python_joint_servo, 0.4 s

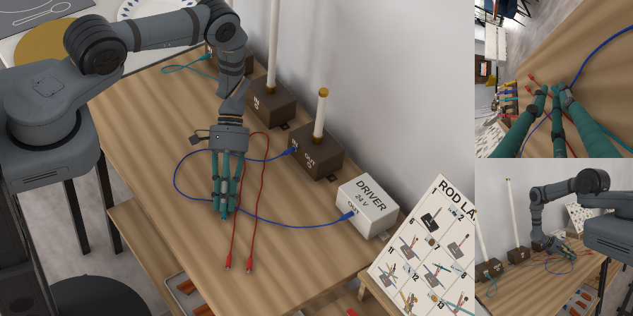R joints -27 16 93 84 145 -63 -136, 424 -77 24, -34 -70 -62, -64 66 -40, 26. Torso joints 893. Base. Camera 46 -1121 1523, 24 60 -76, 93 -36 1
arm.servo_j([-0.469, 0.285, 1.630, 1.459, 2.537, -1.091, -2.370])
arm.gripper.move(0.026)
torso.move(0.893)
base.move(0.000, 0.000, 0.000)

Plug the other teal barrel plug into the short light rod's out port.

arm.servo_j([-0.466, 0.283, 1.640, 1.424, 2.570, -1.111, -2.387])
